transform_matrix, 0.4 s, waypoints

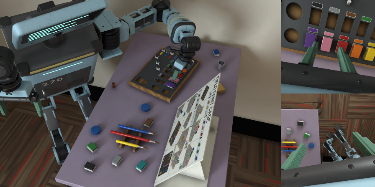R 404 -201 325, 0 0 -100, -52 -85 0, 110. L 260 521 64, -20 -12 -97, -50 87 -1, 46. Base. Camera 1156 -157 1060, -62 33 -71, 47 88 -1
right matrix: 0.854 -0.521 0.000 0.404 -0.521 -0.854 0.001 -0.201 -0.001 0.000 -1.000 0.325; gripper: 0.110
left matrix: -0.843 -0.500 -0.199 0.260 -0.485 0.866 -0.124 0.521 0.234 -0.008 -0.972 0.064; gripper: 0.046
base: 0.000 0.000 0.000

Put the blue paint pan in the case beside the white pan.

right matrix: 0.854 -0.521 0.000 0.404 -0.521 -0.854 0.000 -0.201 0.000 0.000 -1.000 0.325
left matrix: -0.765 -0.628 -0.142 0.240 -0.617 0.778 -0.118 0.594 0.185 -0.003 -0.983 0.099; gripper: 0.053
